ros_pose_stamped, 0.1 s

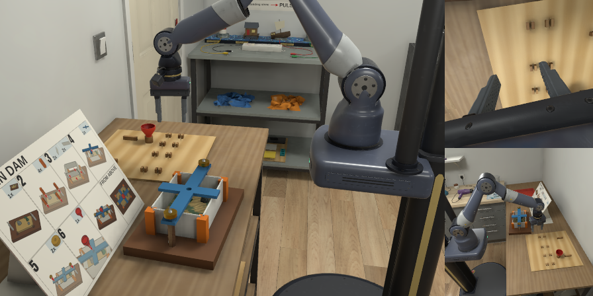R 589 58 1007, -1 2 -100, 98 22 0, 61. Base. Camera 161 1254 1492, 20 -89 -42, -97 -22 1
pose: {position: {x: 0.5886, y: 0.0582, z: 1.0074}, orientation: {x: -0.626, y: -0.780, z: -0.005, w: 0.008}}
gripper: {position: 0.0609}
base: {forward: 0.0000, left: 0.0000, turn_left: 0.000}

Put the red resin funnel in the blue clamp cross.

pose: {position: {x: 0.6342, y: 0.0072, z: 1.0066}, orientation: {x: -0.587, y: -0.809, z: -0.003, w: 0.004}}
gripper: {position: 0.0649}
base: {forward: 0.0001, left: -0.0002, turn_left: 0.000}
